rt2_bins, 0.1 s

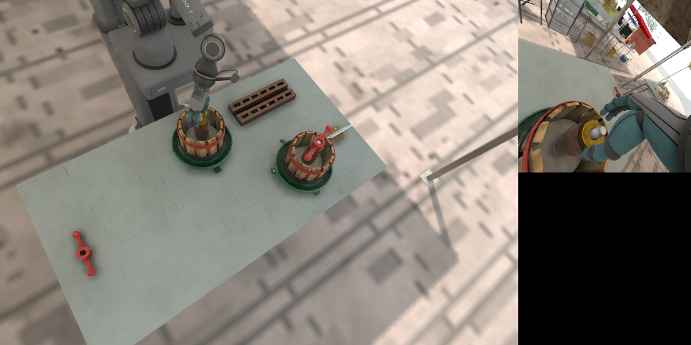R 392 -10 988, -2 -2 -100, 50 -87 1, 56, tips 12 4 105, 20 72 105, 5 73 105. Base. Camera 856 -231 1775, -25 32 -92, 56 82 13

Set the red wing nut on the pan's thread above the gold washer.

0 135 116 133 130 128 120 97 128 128 128 128 128 128 128 128 128 128 128 128
